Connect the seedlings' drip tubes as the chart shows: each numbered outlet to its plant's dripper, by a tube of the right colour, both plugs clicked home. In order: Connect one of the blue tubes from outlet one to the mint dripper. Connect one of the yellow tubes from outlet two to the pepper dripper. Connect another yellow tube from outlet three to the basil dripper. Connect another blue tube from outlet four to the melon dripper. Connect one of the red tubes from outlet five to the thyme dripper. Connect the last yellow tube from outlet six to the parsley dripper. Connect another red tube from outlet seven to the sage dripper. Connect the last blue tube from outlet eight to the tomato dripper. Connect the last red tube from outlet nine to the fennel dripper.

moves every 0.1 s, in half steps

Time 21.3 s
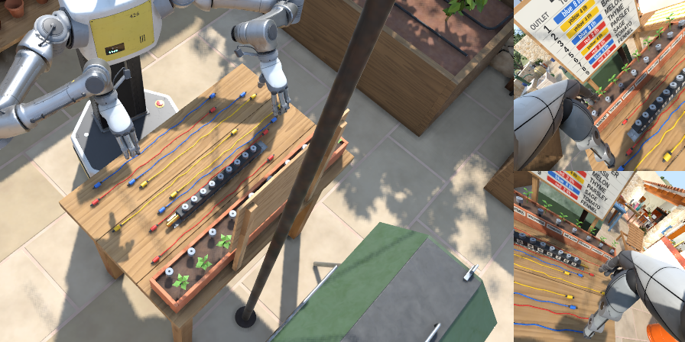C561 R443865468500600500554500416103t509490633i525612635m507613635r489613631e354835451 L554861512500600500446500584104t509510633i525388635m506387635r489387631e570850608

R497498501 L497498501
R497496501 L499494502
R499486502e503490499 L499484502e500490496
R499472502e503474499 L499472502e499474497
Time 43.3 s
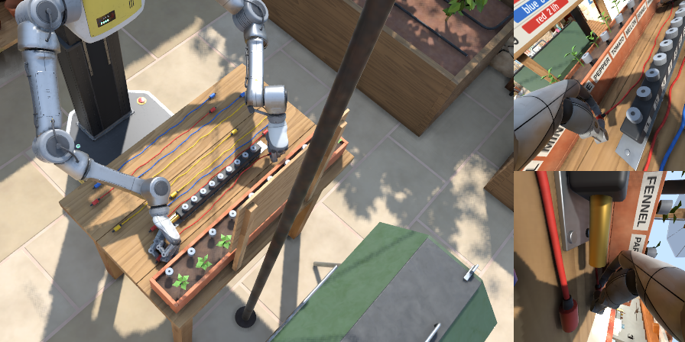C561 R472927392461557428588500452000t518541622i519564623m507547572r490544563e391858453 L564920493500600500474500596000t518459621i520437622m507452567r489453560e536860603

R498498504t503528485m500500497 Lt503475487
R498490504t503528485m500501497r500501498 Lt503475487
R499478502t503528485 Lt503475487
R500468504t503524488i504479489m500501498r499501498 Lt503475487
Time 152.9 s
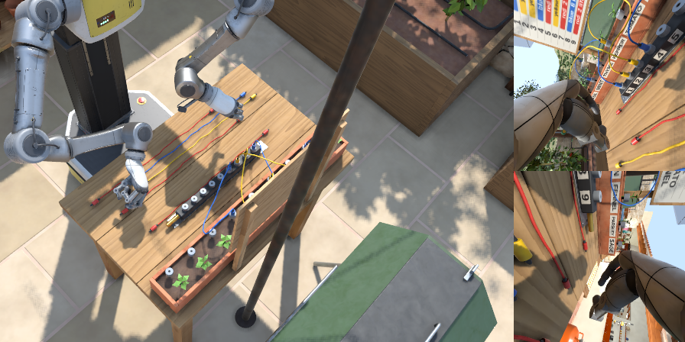C561 R440909432441557443570500428010t517531622i518570624m507547580r489543572e377847446 L528896521542579544419511557014t516471622i518428623m507453580r489457571e533797560

R499504502 L522554554534514487500e488532482
R499504502 L522552554532514488500e488536484
R501502503 L519552550529512489500
R501500503 L516542542526510490500
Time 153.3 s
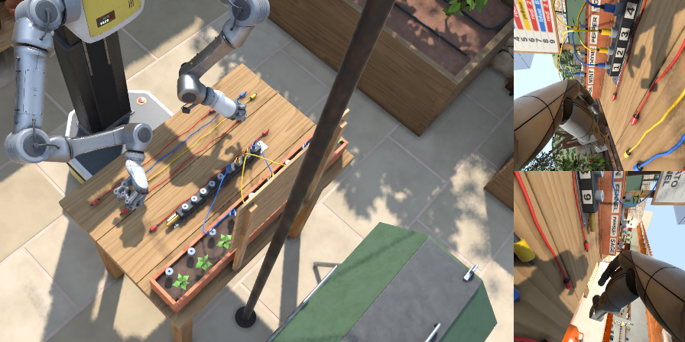C561 R440910432441557443570500428010t517531622i518570624m507547580r489543572e377847446 L533907532553563557426503567014t516471622i518428623m507453580r489457571e531804556

R501500503 L512530532518508493500
R498500504 L507516518511506496500
hold
hold
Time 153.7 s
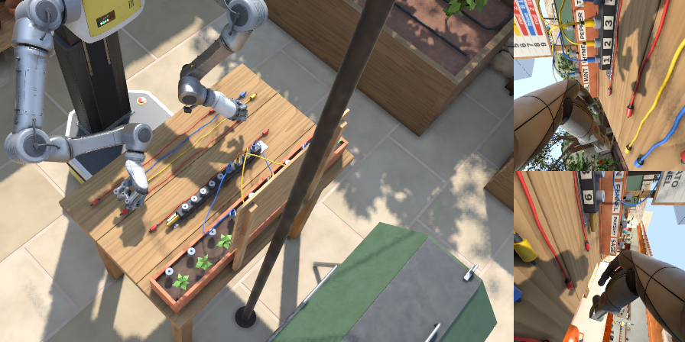C561 R440910432441557443570500428010t517531622i518570624m507547580r489543572e377847446 L535910535557557559428500569014t516471622i518428623m507453580r489457571e530808555

hold
hold
hold
L499500502
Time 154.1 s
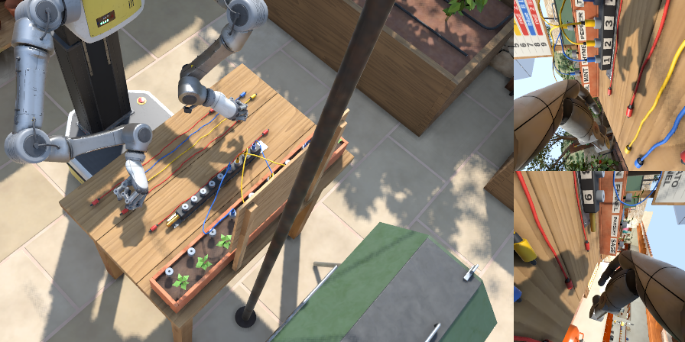C561 R440910432441557443570500428010t517531622i518570624m507547580r489543572e377847446 L535910535557557559428500569014t516471622i518428623m507453580r489457571e530808555

L499502502
hold
hold
hold
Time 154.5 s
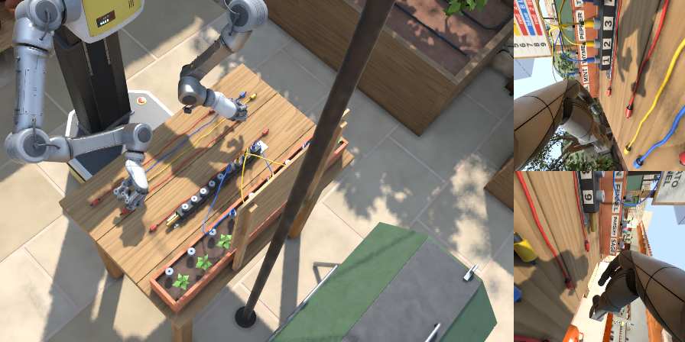C561 R440910432441557443570500428010t517531622i518570624m507547580r489543572e377847446 L535910535557557559428500569014t516471622i518428623m507453580r489457571e530809555

R501508503 L499508502500496500500
R501522503 L500522500500492500500t501495499i501505499m500500499
R499538502500498500500 L503538499500488500500t500499500i500501500m500500501
R499548502 L503550499498484499500t500497499i500503499m499500500e486546492
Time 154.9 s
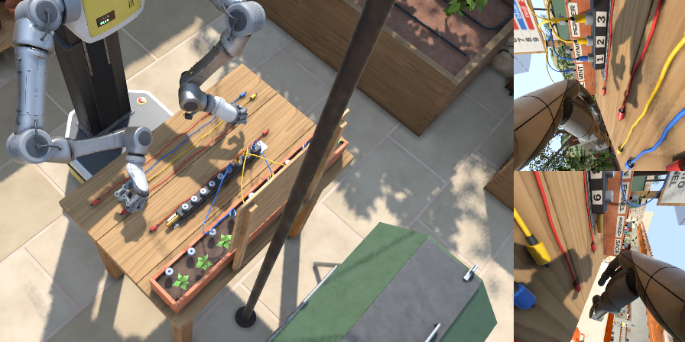C561 R440917432441557443570500429010t517531622i518570624m507547580r489543572e378850447 L535916534552557563423500564011t517469622i518430623m507453580r489457571e529814555

R499550502e511520509 L502552501498488499500t500500501i500500501m500500501
R499544502 L500546500500494500500
R500534504 L499534502
R498524504 L500524504
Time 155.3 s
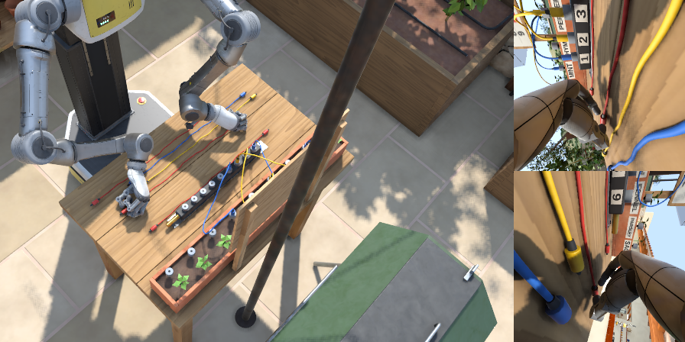C561 R440926432441557442570500429010t517531622i518570624m507547580r489543572e379854450 L535926534549557566420500560010t517468623i518430624m507453580r489457571e526823553

R498514504 L501514503497500501500
R498506504 L499508502
R501502503
hold
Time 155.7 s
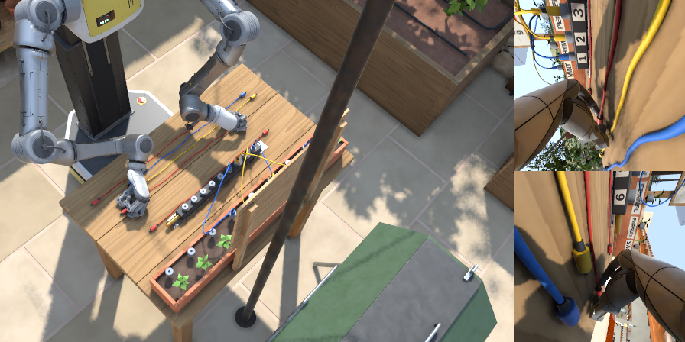C561 R440927432442557442570499429010t517531622i518570624m507547580r489543572e379856450 L535927534549557565420501560010t517468623i518430624m507453580r489457571e525824554

hold
Ri500500499
Rt500501500i500498499 Lt500498500i500502500
Rt501504500i501495500 Lt501494500i501505500
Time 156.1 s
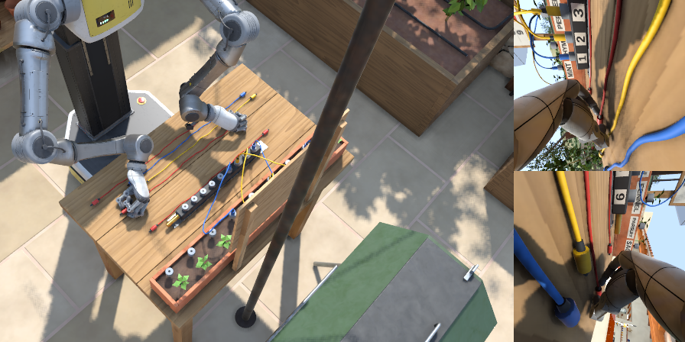C561 R440927432442557442570499429010t517532622i518570623m507547580r489543572e379856450 L535927534549557565420501560010t517468623i518430624m507453580r489457571e526825554

Ri501496500
Rt501504500i501495500 L499504502t501494500i501506500
Rt501504500i501494499 Lt501494499i501507499
Rt501504500 Lt501494499i501507499
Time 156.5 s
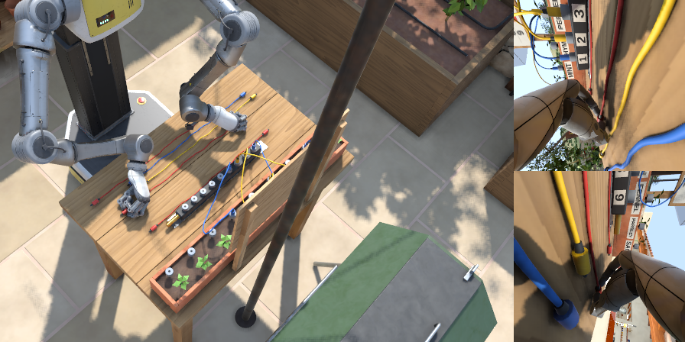C561 R440927432442557442570499429004t517537622i518567624m507547580r489543572e380856450 L535927534549557565420501560003t518462623i518433625m507453580r489457571e526824554

Rt501504500i501494499 Lt501494500i501508499
Rt501504500i501494499 Lt500498500
Rt501505500 Lt501490496i503513494m500500498r500500499
Rt500505498i501494497m500500499r500500499 Lt502480490i505522486m500500496r500500497
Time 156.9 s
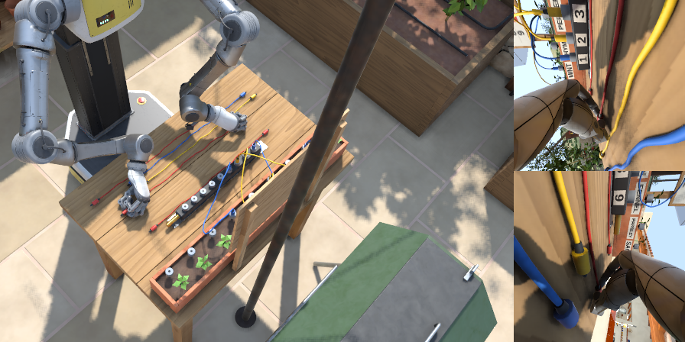C561 R440927432442557442570499429001t518539623i518566625m507547580r489543572e380856450 L535927534550557565420501560000t518459622i518434625m507453579r489457570e525824553

Rt501515493i503484491m500500497r500500497 Lt503473485i507529480
Rt503525488i506475485m500500496 Lt503474487i506528482m500500496r500500497
Rt503527486i505475484m500500496r500500497 Lt503474487i506527483m500500497r500500497
Rt503527487m500500497r500500497 Lt503474487m500500497r500500497
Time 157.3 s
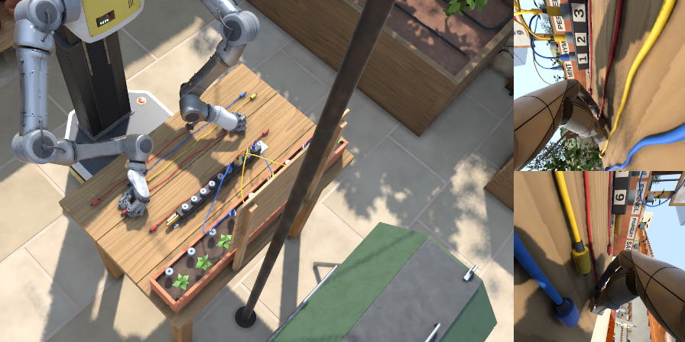C561 R440927432442557442570500429000t518540621i519563623m507547576r489543568e379856450 L535927534549557565420501560000t518459622i518435624m507453574r489457566e526824554

Rt503527487m500500497r500500497 Lt503474487m500500497r500499497
Rt503527487m500500497r500500497 Lt503474487m500500497r500499497
Rt503527487m500500497r500501497 Lt503474487m500500497r500499497
Rt503526487m500500497r500501497 Lt503474487m500500497r500499497
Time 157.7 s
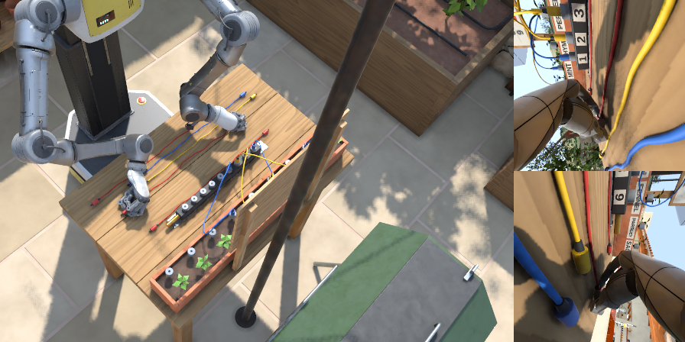C561 R440927432442557442570499429000t518540622i519564623m507547572r489544564e379856450 L535927534549557565420501560000t518459622i518435624m507453571r489456562e526824554

Rt503526487m500500497r500501497 Lt503474487m500499497
R500496504t503526487m500501497r500501497 L497498503t503474487r500499499
R500488504t503527487 L497490503t503474487m500499499r500498499
R501478503t503526486m500501498r500501499 L497478501t503473486
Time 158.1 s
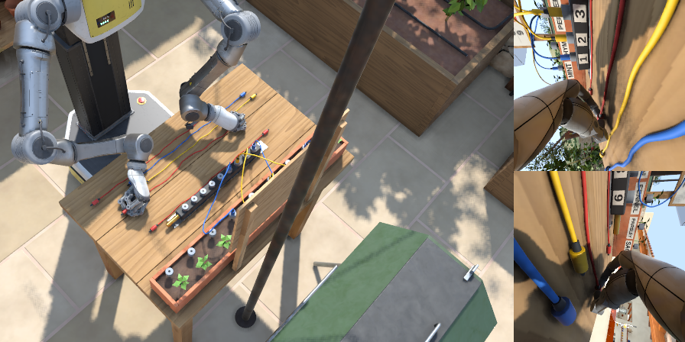C561 R440926432442557442570500429000t518540622i520564623m507548569r489545561e379855450 L535926534549558565420500560000t518459622i519436624m507452568r489454560e526824554

R502468505t502522490i503479488m500501498r500502499 L497470501t502478489i504523487m500499499
R501464507t502516493i502484492m500501498r500501498 L496466500t501483493i503518491m500499498r500499499
R502466505t501512496i501489495r500501498 L498466499t501488495i502513494
R501480503t501512495r500500499 L500480500t501488495
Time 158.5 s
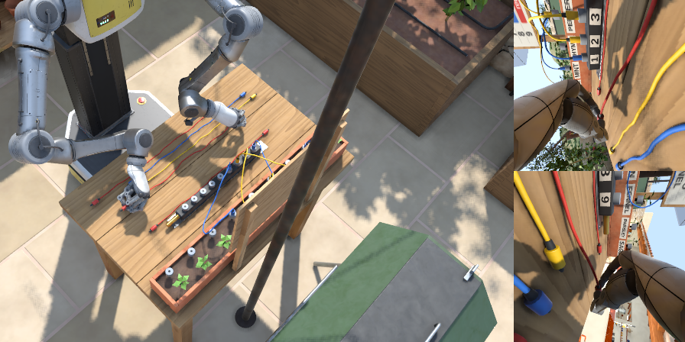C561 R440919432442557442570500429000t518540622i519564623m507549566r489547559e378853448 L534919533549558565420500560000t518459622i519436624m507451566r489452559e527818554

R501492503t501512495m500500501r500500501 L499494502t501488495m500500501r500501500
Lt501487495
R501498503 Lt501487495
R501496503 L501498503t501487495r500500501
